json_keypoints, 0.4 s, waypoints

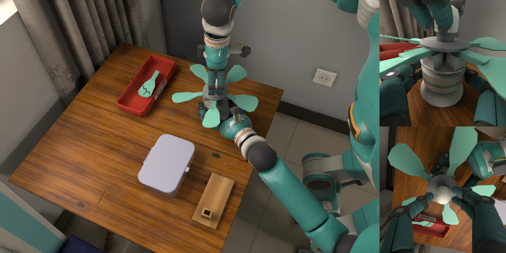R 476 -172 763, 1 1 -100, -8 100 1, 35, tips 0 -26 146, 12 25 146, -12 25 147. L 475 -169 678, 54 -83 -14, -84 -55 0, 68, tips 0 44 145, 12 -41 146, -12 -42 146. Base. Camera 460 447 1451, 9 -56 -82, -99 -9 -4
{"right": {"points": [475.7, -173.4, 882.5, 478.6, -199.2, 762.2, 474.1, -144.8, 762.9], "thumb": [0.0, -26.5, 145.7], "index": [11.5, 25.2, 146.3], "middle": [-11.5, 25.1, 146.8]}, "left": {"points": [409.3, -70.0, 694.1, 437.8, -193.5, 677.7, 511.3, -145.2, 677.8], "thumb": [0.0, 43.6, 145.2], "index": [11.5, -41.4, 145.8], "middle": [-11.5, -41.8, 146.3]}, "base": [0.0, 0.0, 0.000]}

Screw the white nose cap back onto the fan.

{"right": {"points": [476.7, -175.5, 881.8, 478.9, -195.6, 761.6, 475.5, -152.7, 762.1], "thumb": [0.0, -20.5, 145.7], "index": [11.5, 21.2, 146.3], "middle": [-11.5, 19.1, 146.8]}, "left": {"points": [409.1, -69.9, 694.0, 443.6, -189.5, 677.8, 505.1, -149.1, 677.9], "thumb": [0.0, 8.2, 137.1], "index": [11.5, -10.5, 138.7], "middle": [-11.5, -12.0, 139.5]}, "base": [-0.1, 0.0, 0.000]}
